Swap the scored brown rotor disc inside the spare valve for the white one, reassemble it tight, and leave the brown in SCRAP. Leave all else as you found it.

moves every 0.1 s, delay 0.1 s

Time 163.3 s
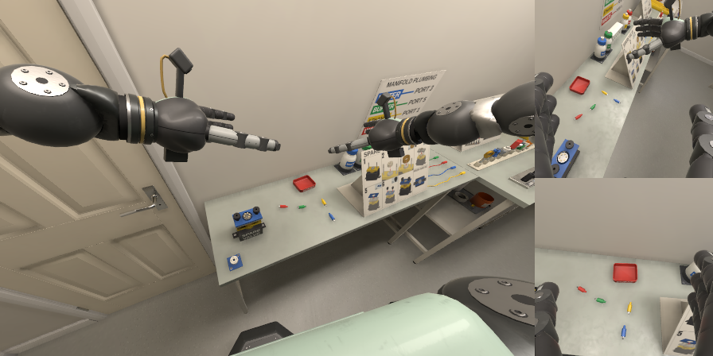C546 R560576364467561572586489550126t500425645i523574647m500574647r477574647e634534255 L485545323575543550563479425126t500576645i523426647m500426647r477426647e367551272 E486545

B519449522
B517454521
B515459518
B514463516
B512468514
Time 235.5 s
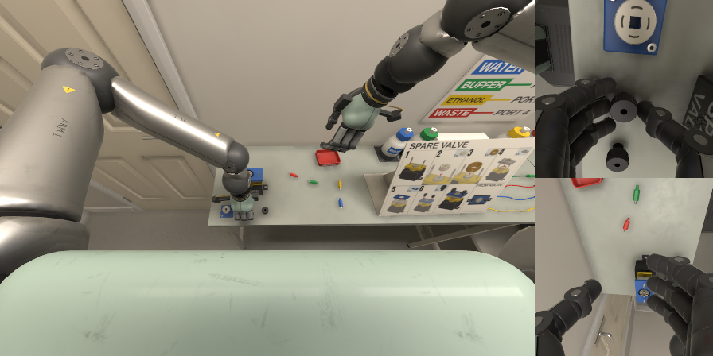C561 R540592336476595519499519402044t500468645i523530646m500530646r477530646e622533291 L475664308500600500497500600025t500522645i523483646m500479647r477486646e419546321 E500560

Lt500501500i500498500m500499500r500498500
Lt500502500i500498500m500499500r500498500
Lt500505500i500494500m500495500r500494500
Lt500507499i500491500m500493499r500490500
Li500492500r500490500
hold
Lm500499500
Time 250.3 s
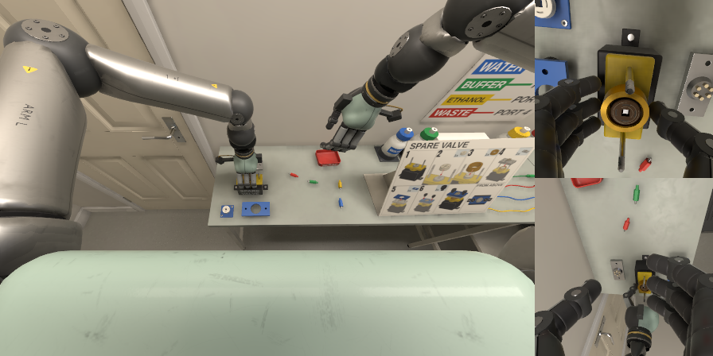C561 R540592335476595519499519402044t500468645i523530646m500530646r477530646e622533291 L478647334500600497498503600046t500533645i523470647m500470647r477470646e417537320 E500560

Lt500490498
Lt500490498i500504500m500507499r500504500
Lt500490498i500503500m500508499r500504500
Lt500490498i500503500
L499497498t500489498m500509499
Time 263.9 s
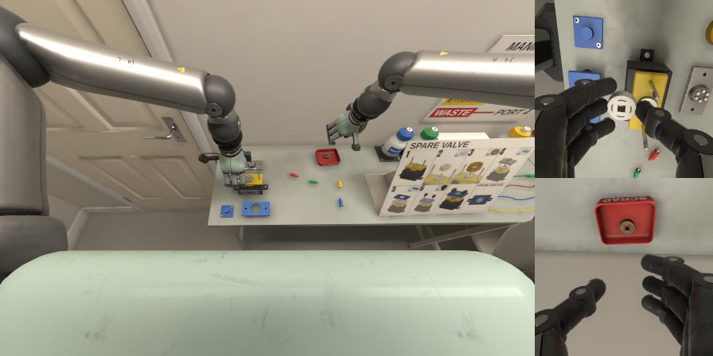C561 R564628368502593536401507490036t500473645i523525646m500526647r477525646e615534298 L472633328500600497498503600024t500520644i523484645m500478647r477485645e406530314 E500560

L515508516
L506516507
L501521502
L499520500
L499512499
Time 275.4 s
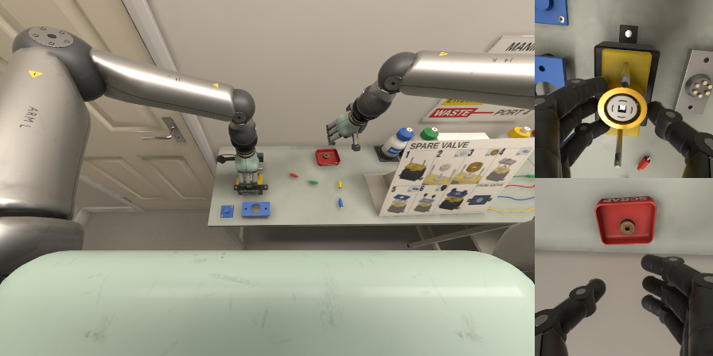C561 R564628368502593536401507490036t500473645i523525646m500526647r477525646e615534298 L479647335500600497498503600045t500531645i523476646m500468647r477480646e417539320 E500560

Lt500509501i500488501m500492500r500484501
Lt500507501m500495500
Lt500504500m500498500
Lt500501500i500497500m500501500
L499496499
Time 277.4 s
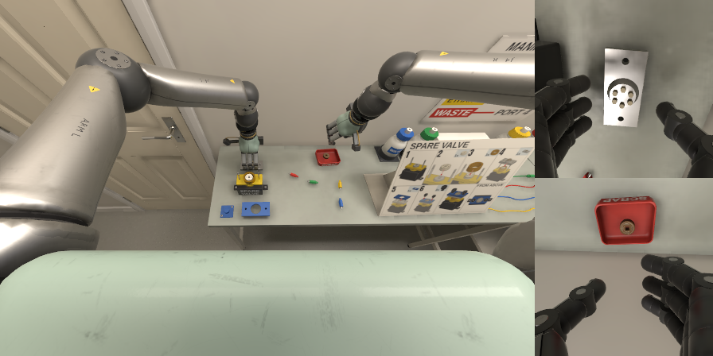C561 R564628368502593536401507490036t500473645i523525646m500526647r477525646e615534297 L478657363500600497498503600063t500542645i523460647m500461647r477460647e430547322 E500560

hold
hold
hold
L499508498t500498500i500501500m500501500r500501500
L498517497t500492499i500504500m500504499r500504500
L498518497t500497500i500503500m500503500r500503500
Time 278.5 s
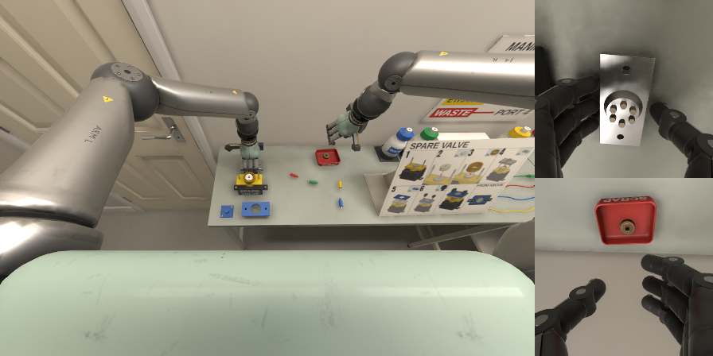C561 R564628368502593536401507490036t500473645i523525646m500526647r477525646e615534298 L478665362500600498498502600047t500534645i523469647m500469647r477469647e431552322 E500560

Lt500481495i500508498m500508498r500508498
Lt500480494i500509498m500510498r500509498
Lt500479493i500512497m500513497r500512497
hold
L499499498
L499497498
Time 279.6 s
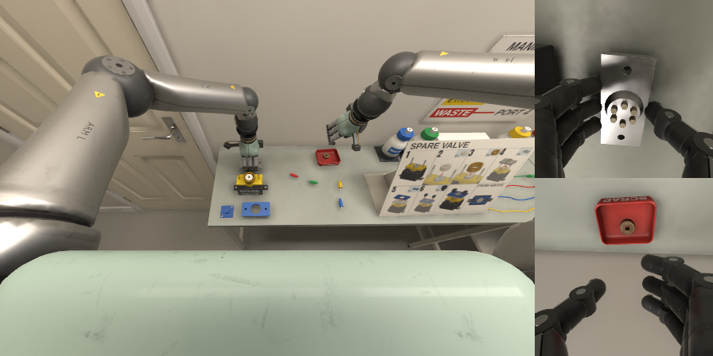C561 R564628368502593536401507490036t500473645i523525646m500526647r477525646e615534297 L478660361500600497498503600041t500529644i523471646m500471646r477471646e430550322 E500560

L499453499
L499450497
L499449491
L499455479
L500471464
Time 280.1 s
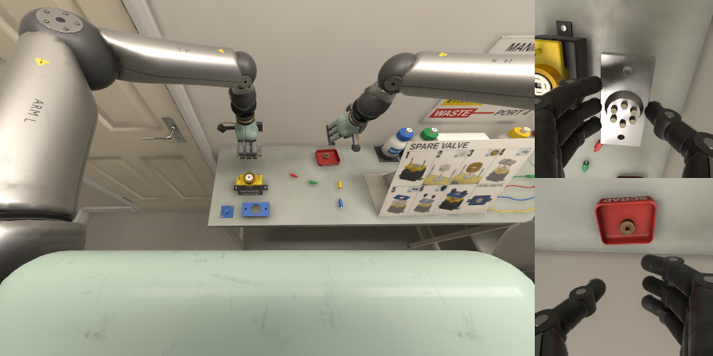C561 R564628368502593536401507490036t500473645i523525646m500526647r477525646e615534297 L478635359500600498498502600041t500529644i523471646m500471646r477471646e424535320 E500560

L500487454e483490494
L499495452e486494495
L500499458e490499497
L500505471e495505500
L499511484e499509502
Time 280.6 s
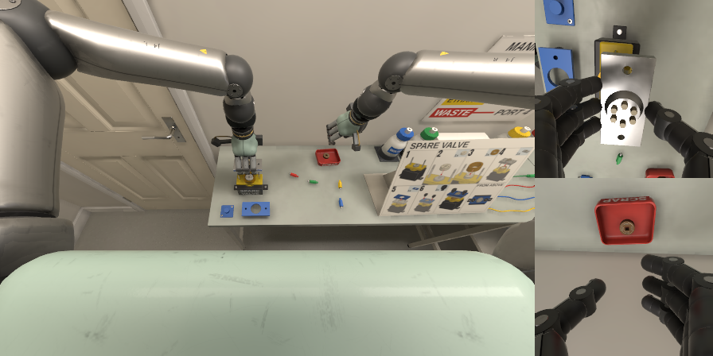C561 R564628368502593536401507490036t500473645i523525646m500526647r477525646e616534298 L479630337500600498498502600040t500529644i523471646m500471646r477471646e415528317 E500560

L500508494e501506502
Le502503501
hold
hold
hold
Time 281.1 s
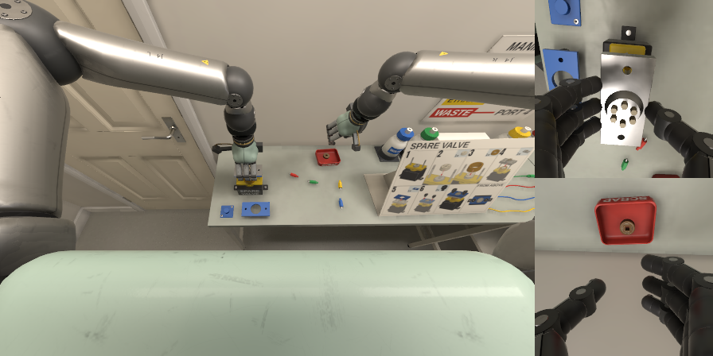C561 R564628368502593536401507490036t500473645i523525646m500526647r477525646e615534297 L479633335500600497498503600040t500529644i523471646m500471646r477471646e415531317 E500560

hold
L499501499
L499504499
L499506498
L499506498
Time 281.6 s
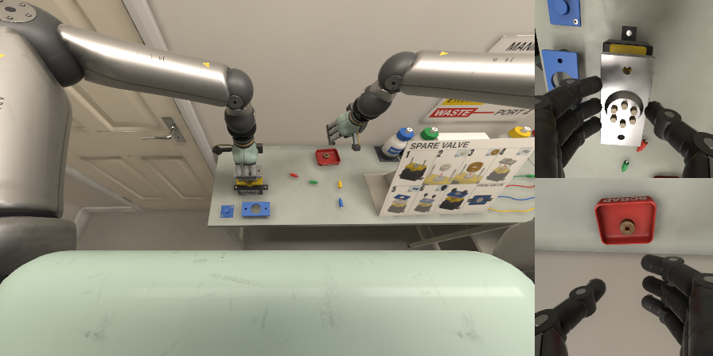C561 R564628368502593536401507490036t500473645i523525646m500526647r477525646e615534297 L479635335500600497498503600040t500529644i523471646m500471646r477471646e415532318 E500560

L499506499
L499505499
hold
L500499499
hold
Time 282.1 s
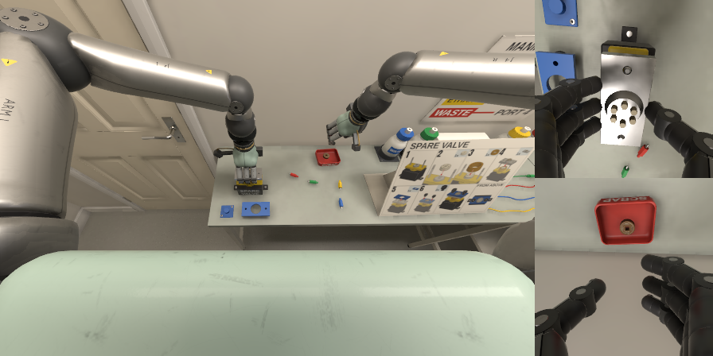C561 R564628368502593536401507490036t500473645i523525646m500526647r477525646e615534297 L479638335500600497498503600040t500529644i523471646m500471646r477471646e416534318 E500560

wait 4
L500498498
hold
hold
hold
L500500498
L500502498
L500504499
L500505499
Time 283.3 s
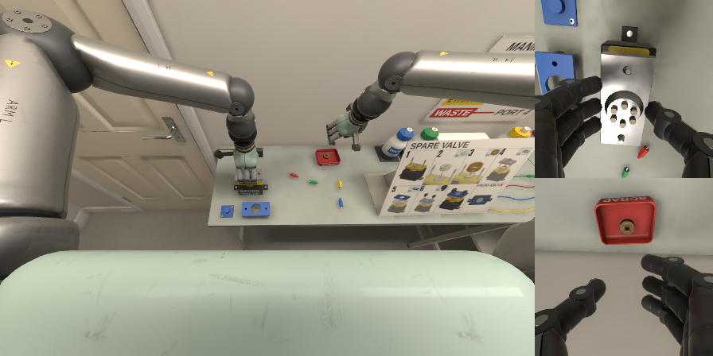C561 R564628368502593536401507490036t500473645i523525646m500526647r477525646e616534298 L479640334500600497498503600040t500529644i523471646m500471646r477471646e416535319 E500560

L500505499
L500504498
hold
hold
hold
L500500499t500484496i500509499m500510498r500509499
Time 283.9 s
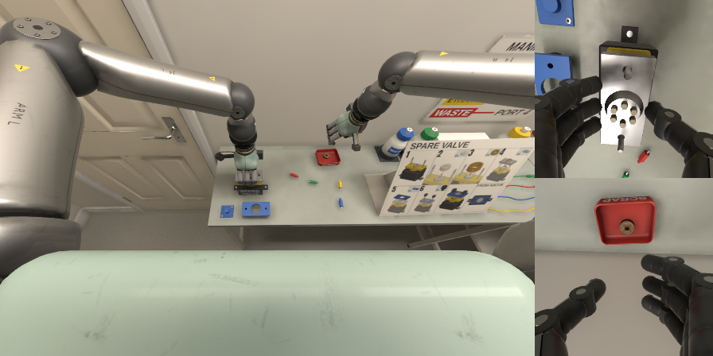C561 R564628368502593536401507490036t500473645i523525646m500526647r477525646e616534298 L479642334500600497498503600041t500529644i523471646m500471646r477471646e416537319 E500560

Lt500495499i500503500m500503500r500503500
Lt500501500i500499500m500499500r500499500
hold
Lm500499500
Lt500501500i500499500m500499500r500499500
Lt500503500i500497500m500497500r500497500
Lt500508500i500493500m500493500r500493500
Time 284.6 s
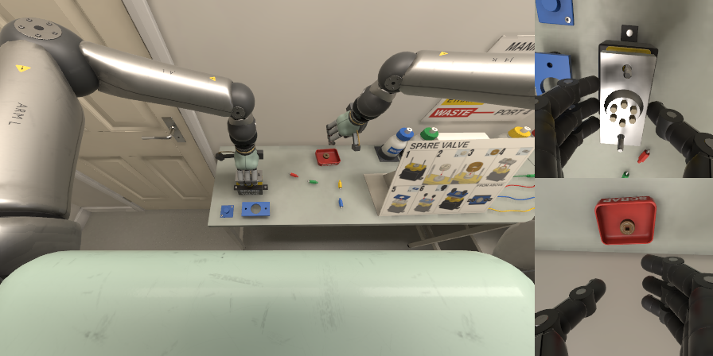C561 R564628368502593536401507490036t500473645i523525646m500526647r477525646e615534298 L479642335500600497498503600045t500532645i523469647m500469647r477469646e416537319 E500560

Lt500508500i500493500r500493500
hold
Lt500503500i500498500r500498500
hold
L499496498
L499483498
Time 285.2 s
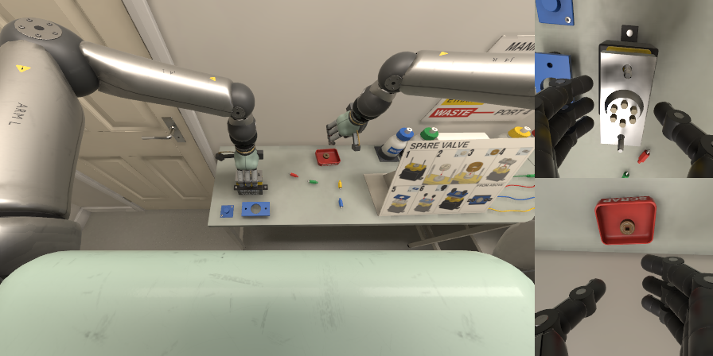C561 R564628368502593536401507490036t500473645i523525646m500526647r477525646e615534298 L479643335500600497498503600059t500539645i523462647m500463647r477462646e416537319 E500560

L500471494t500502500i500498500m500498500r500498500e497481496
L504476476t500505500i500495500m500495500r500495500e499484497
L509488457t500506500i500494500m500494500r500494500e503492499
L511499449e509501502
L511506451
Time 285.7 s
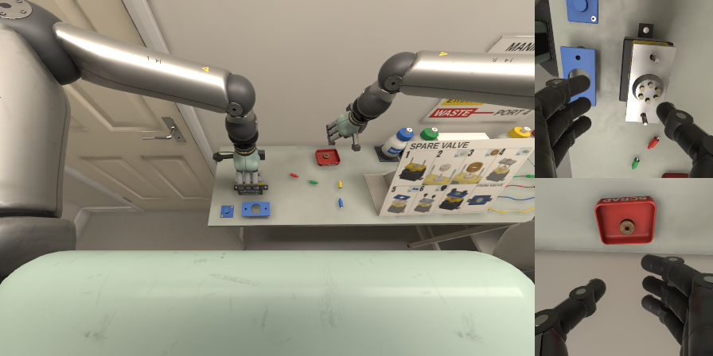C561 R564628368502593536401507490036t500473645i523525646m500526647r477525646e616534298 L482633325500600498498502600066t500543645i523459647m500459647r477459646e416530318 E500560

L508523463
L505538477
L501539489
L499532497
L499518499
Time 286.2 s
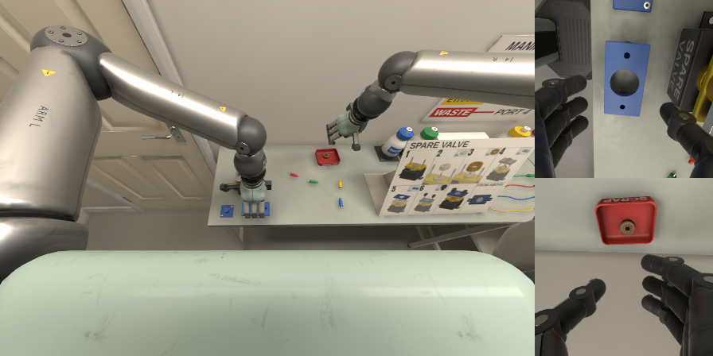C561 R564628368502593536401507490036t500473645i523525646m500526647r477525646e615534298 L486647308499600497498503600071t500545645i523456647m500457647r477456646e422541321 E500560

L499505498
hold
L499499499
hold
R499499499
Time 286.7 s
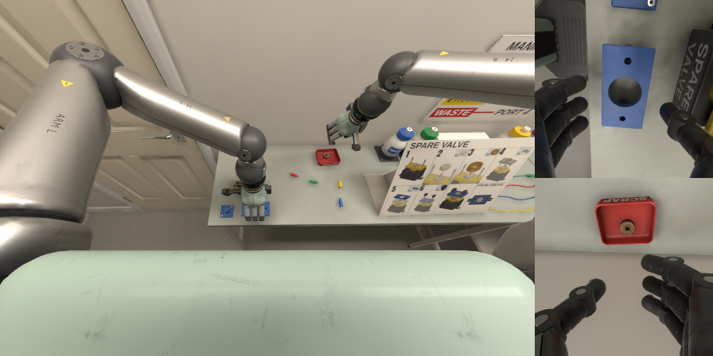C561 R564628368502593536401507490036t500473645i523525646m500526647r477525646e615534298 L486652308500600497498503600071t500545645i523456647m500457647r477456646e423545322 E500560

L499500500
hold
hold
L498499499
hold
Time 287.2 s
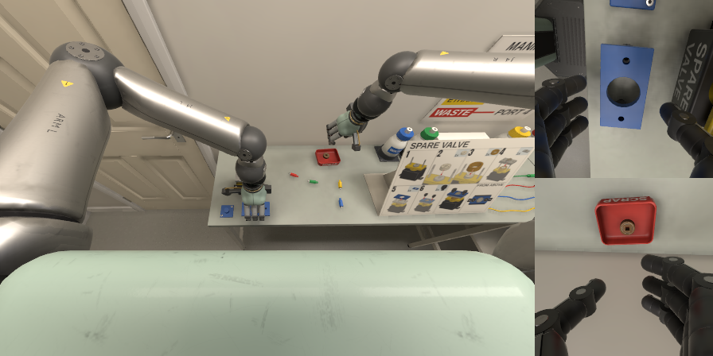C561 R564628368502593536401507490036t500473645i523525646m500526647r477525646e615534298 L486652309500600497498503600071t500545645i523456647m500457647r477456646e423545321 E500560

hold
L499507498t500498500i500501500m500501500r500501500
L499514498t500493500i500503500m500503500r500503500
L499514498t500497500i500501500m500501500r500501500
L498511498t500494500i500504500m500504500r500504500
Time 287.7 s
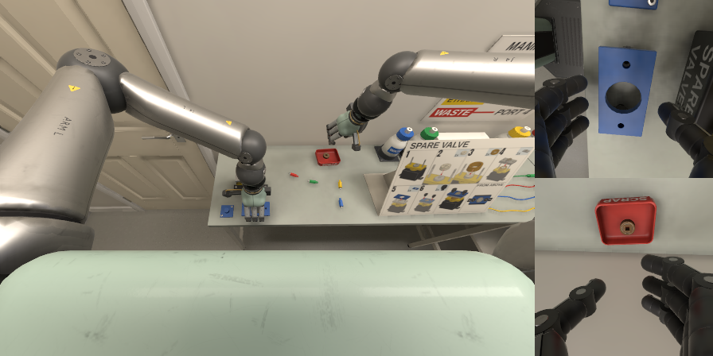C561 R564628368502593536401507490036t500473645i523525646m500526647r477525646e615534298 L485656308500600497498503600067t500542645i523458647m500458647r477458646e423547322 E500560

L499509499t500498500i500503500m500503500
L499509499t500495500i500506500m500506500r500506500
Lt500495500i500508500m500508500r500508500
L499501499i500505500m500505500r500505500
Lt500495500i500505500m500505500r500505500
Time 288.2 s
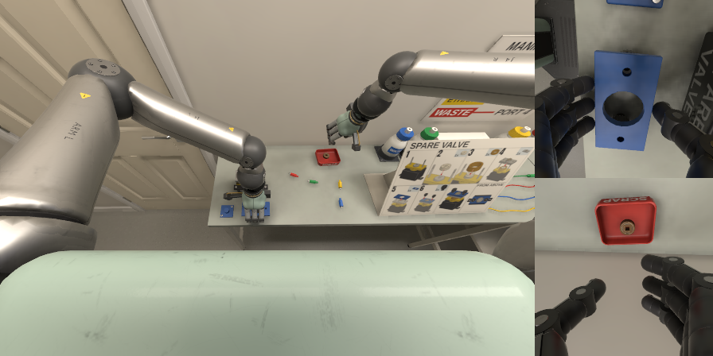C561 R564628368502593536401507490036t500473645i523525646m500526647r477525646e615534298 L485660308500600497498503600054t500537645i523465647m500465647r477465646e424551322 E500560

Lt500501500i500505500m500505500r500505500
Lt500498500i500501500m500501500r500501500
Lt500492499i500502500m500502500r500502500
Lt500486497i500504499m500504499r500503499
Lt500485497i500506499m500506499r500505499
L499499499i500507499m500508499r500507499
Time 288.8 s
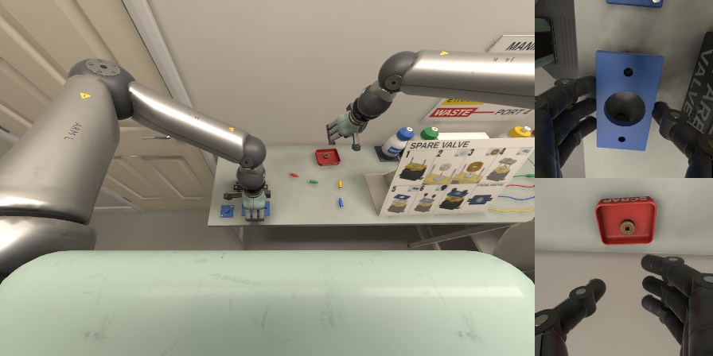C561 R564628368502593536401507490036t500473645i523525646m500526647r477525646e615534298 L485660308500600497498503600051t500535645i523467647m500467647r477466647e424551322 E500560

L499497499i500508499r500508499
L499494499e500492501
L499490499e499491500
L499486498e497490500
L499479498
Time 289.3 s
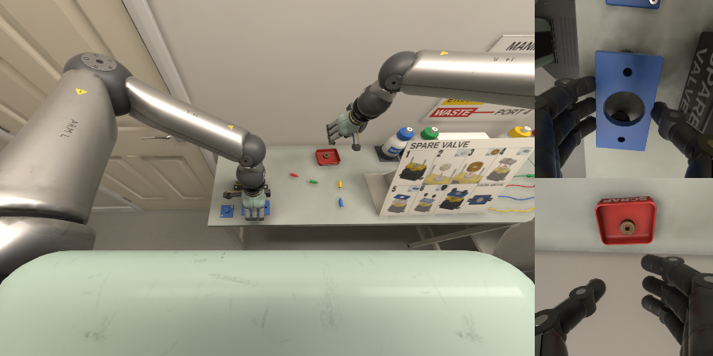C561 R564628368502593536401507490036t500473645i523525646m500526647r477525646e615534298 L485658309500600497498503600050t500535644i523467647m500467647r477467646e424548322 E500560

L499471499
L499461500
L499456502
L496458512
L493466524
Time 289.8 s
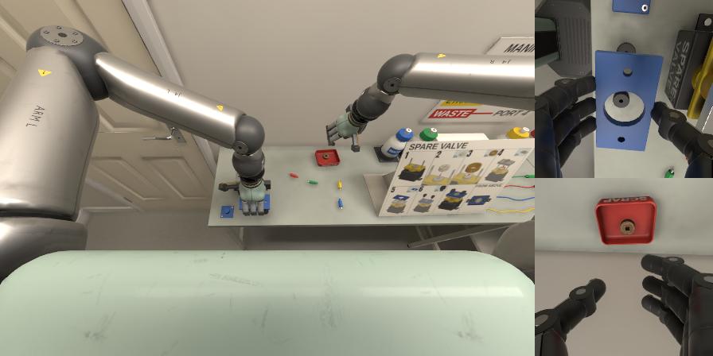C561 R564629368502593536401507490036t500473645i523525646m500526647r477525646e615534298 L485642309500600498498502600050t500535644i523467647m500467647r477467646e421538320 E500560

L490480535e487484493
L488493542e491492495
L489498541
L490500534
L493507521
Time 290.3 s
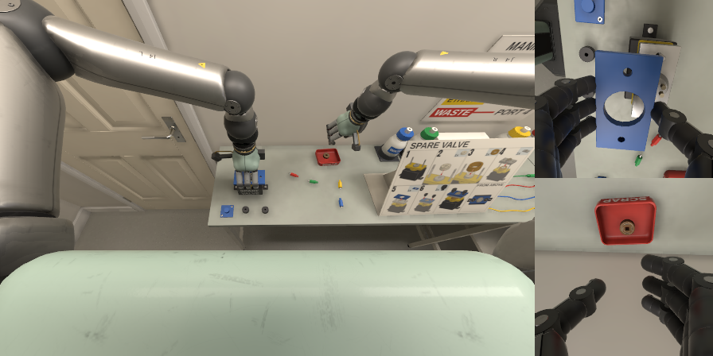C561 R564628368502593536401507490036t500473645i523525646m500526647r477525646e616534298 L481631328500600497498503600050t500535644i523467647m500467647r477467646e415529317 E500560

L496512510
L498509503
hold
hold
hold
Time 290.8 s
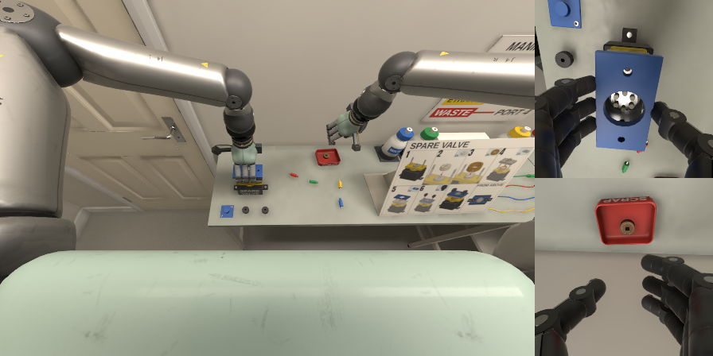C561 R564628368502593536401507490036t500473645i523525646m500526647r477525646e615534298 L478635335500600497498503600050t500535644i523467647m500467647r477467646e415532318 E500560

hold
hold
L500499498
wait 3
L499501500500501500500
L500503501
L500504500
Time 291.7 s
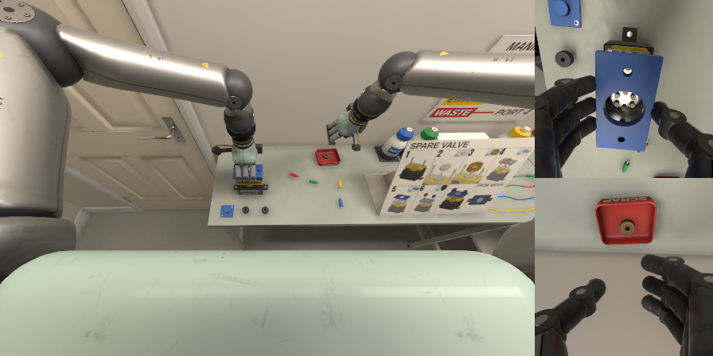C561 R564628368502593536401507490036t500473645i523525646m500526647r477525646e615534298 L479635335500600497498503600050t500535644i523467647m500467647r477467646e415532318 E500560

L499505499
hold
hold
hold
L499502499
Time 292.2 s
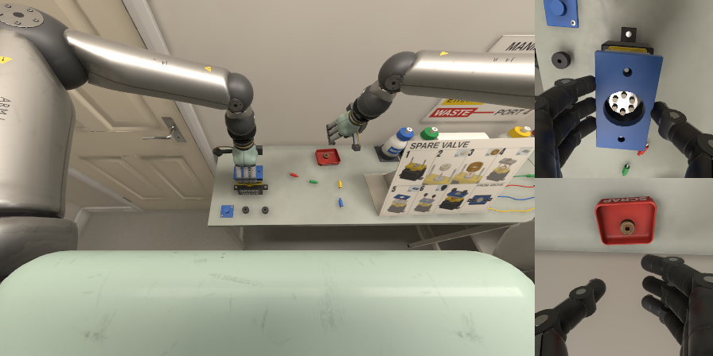C561 R564628368502593536401507490036t500473645i523525646m500526647r477525646e615534298 L479637335500600497498503600050t500535644i523467647m500467647r477467647e415533318 E500560

L499505499
L499506499
L499505499
L499503499
hold
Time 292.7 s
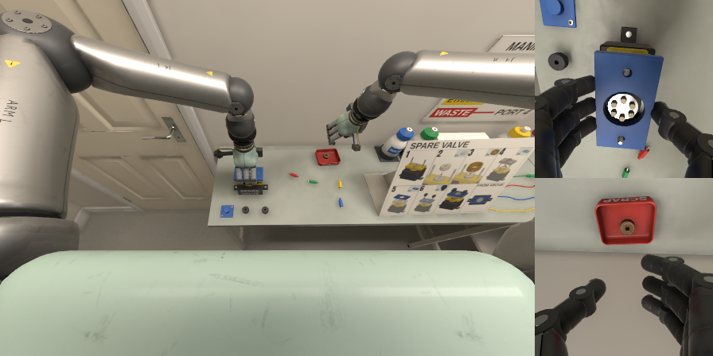C561 R564628368502593536401507490036t500473645i523525646m500526647r477525646e615534298 L479640335500600497498503600050t500535644i523467647m500467647r477467647e416535319 E500560

hold
L499502499
L499504499
L499503499500501499500
hold
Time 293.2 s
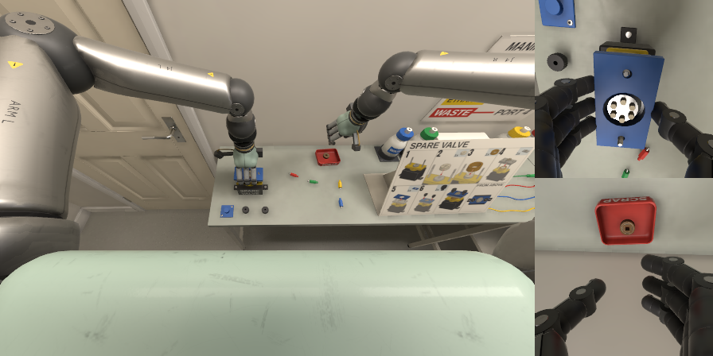C561 R564628368502593536401507490036t500473645i523525646m500526647r477525646e615534298 L479640335500600497499503600050t500535644i523467647m500467647r477467647e416535319 E500560

hold
L500502499
L501502499
L499502499
L498502499
hold
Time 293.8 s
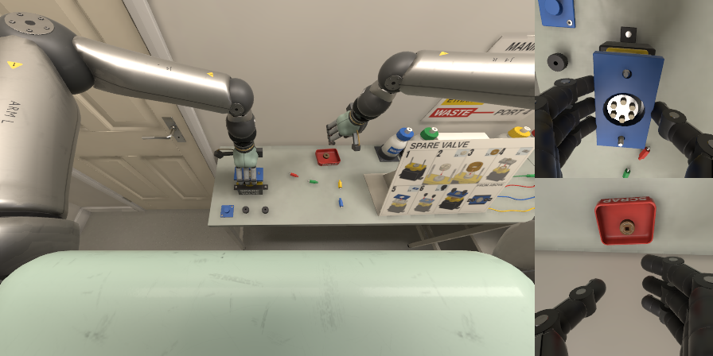C561 R564628368502593536401507490036t500473645i523525646m500526647r477525646e615534298 L479640335500600497499503600050t500535644i523467647m500467647r477467647e416535319 E500560

L499503500
L499502499
L499502497
hold
L499502499500500500500
hold
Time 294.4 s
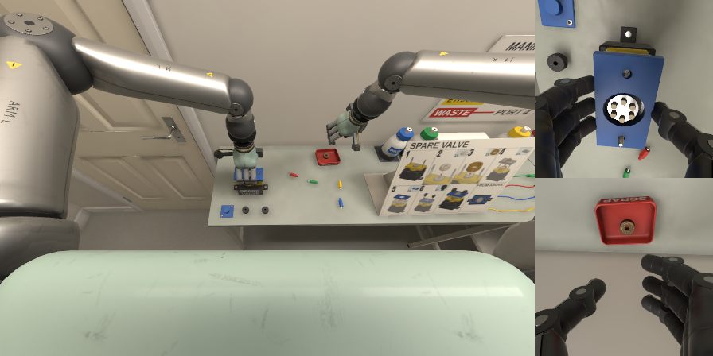C561 R564628368502593536401507490036t500473645i523525646m500526647r477525646e615534298 L479640335500600497499503600050t500534644i523467647m500467647r477467647e416535319 E500560

hold
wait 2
L501502499
hold
L499502499
L497502499
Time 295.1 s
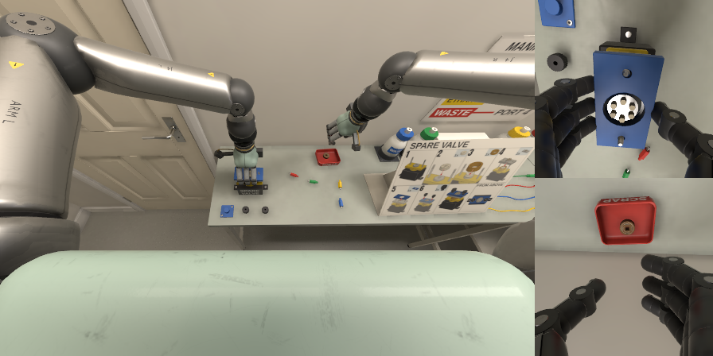C561 R564628368502593536401507490036t500473645i523525646m500526647r477525646e616534298 L479640335499600497499503600050t500534644i523467647m500467647r477467647e416535319 E500560

L498502500
L499502501
L499502499
L499502496
L499502497
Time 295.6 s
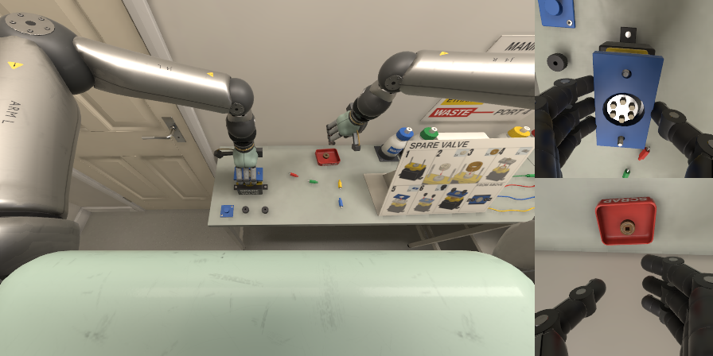C561 R564628368502593536401507490036t500473645i523525646m500526647r477525646e615534298 L479640335500600497499503600050t500534644i523467647m500467647r477467647e416535319 E500560

L499502499
L500500500
hold
hold
hold
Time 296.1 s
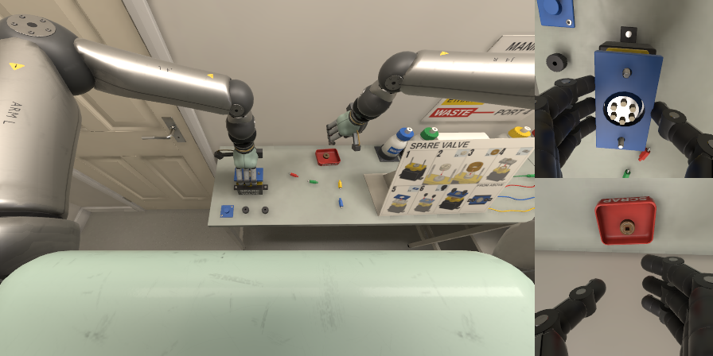C561 R564628368502593536401507490036t500473645i523525646m500526647r477525646e615534298 L479641335500600497499503600050t500535644i523467647m500467647r477467647e416536319 E500560

Lt500490499i500506499m500506499r500506499
Lt500497500i500502500m500502500r500502500
Lt500501500i500499500m500499500r500499500
hold
Lt500501500i500499500m500499500r500499500
L499500499i500499500m500499500r500499500
Lt500503500i500497500m500497500r500497500
Lt500507500i500494500m500493500r500493500
Lt500507500i500494500
hold
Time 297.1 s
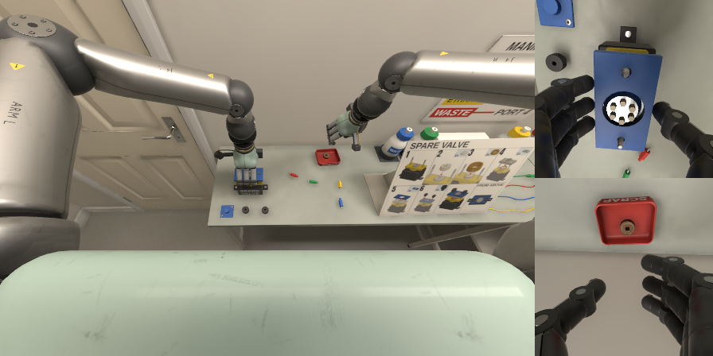C561 R564628368502593536401507490036t500473645i523525646m500526647r477525646e615534298 L479641335500600497499503600059t500539645i523462647m500462647r477462647e416536319 E500560

Li500498499
hold
L499497499
L500485498
L502474494t500498500i500502500m500502500r500502500e500482497
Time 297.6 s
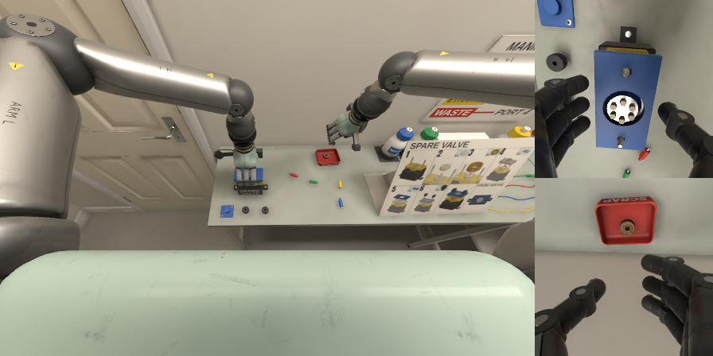C561 R564628368502593536401507490036t500473645i523525646m500526647r477525646e615534298 L479640335500600497499503600068t500543645i523458646m500458647r477458647e416536319 E500560

L510478480501500500500t500494500i500505500m500505500r500505500
L519490465t500491500i500509500m500509500r500509500
L524497459501499500500t500489500i500510500m500511500r500510500
L525501459501499500500t500497500i500502500m500502500r500502500
L523510462501500500500i500501500m500501500r500501500
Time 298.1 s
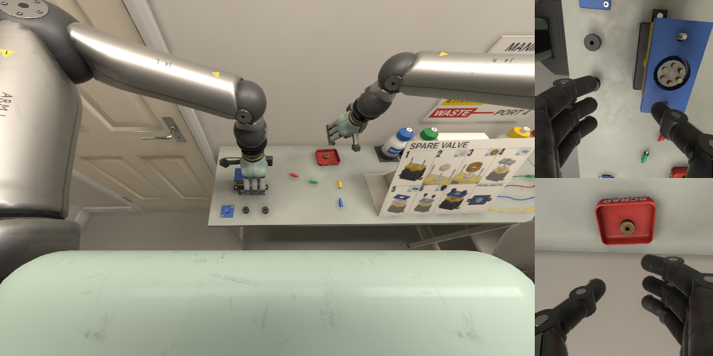C561 R564628368502593536401507490036t500473645i523525646m500526647r477525646e615534298 L488633320500600499498501600050t500535645i523467646m500467647r477467647e420531319 E500560

L519521466501500500500t500498500i500502500m500503500r500503500
L511533478i500501500m500502499r500502500e520522506
L503540491t500492499i500503500m500504499r500504499e512528504
L500538497t500498500m500502500r500502500e506527503
L499530498t500497500m500502500r500502500e503521502
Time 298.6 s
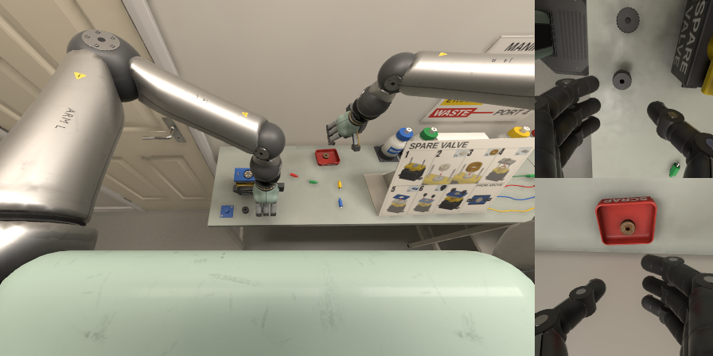C561 R564628368502593536401507490036t500473645i523525646m500526647r477525646e615534298 L495649309499600500498500600044t500531645i523469646m500470646r477470646e432541322 E500560

L499515499t500501500m500500501
L499505499i500501500
hold
Lm500500499
L498500499t500499500i500501500m500502499r500502500
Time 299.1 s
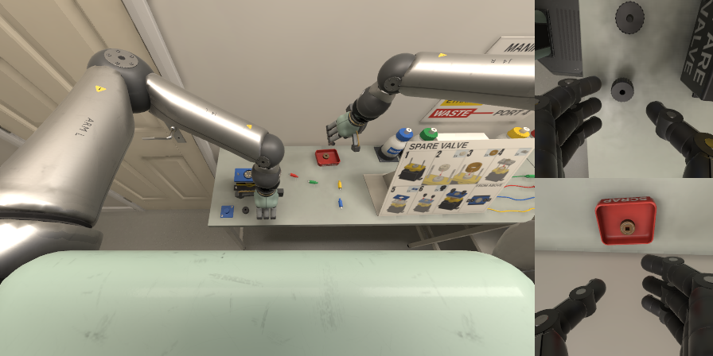C561 R564629368502593536401507490036t500473645i523525646m500526647r477525646e615534298 L495656309500600500498500600044t500531645i523470646m500470647r477471646e434548323 E500560

L497506498t500498500m500502499r500501500
L497513497t500491498i500504499m500505499r500504499
L497513498t500498500i500502500m500501500r500501500
L498511498t500495499i500503500m500503500r500504500
L499509498t500501501i500500501m500500501r500500501
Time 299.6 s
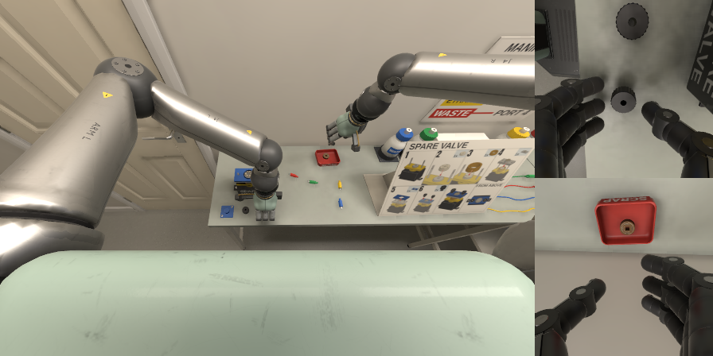C561 R564629368502593536401507490036t500473645i523525646m500526647r477525646e615534298 L494661308499600500498500600036t500527644i523473646m500474646r477473646e434551323 E500560

L499508498t500497501i500503500m500503500r500503500
L499505499t500497501i500505500m500504500r500505500
Lt500496500m500505500
Lt500496500i500505500m500504500r500504500
Lt500495499i500502500m500502500
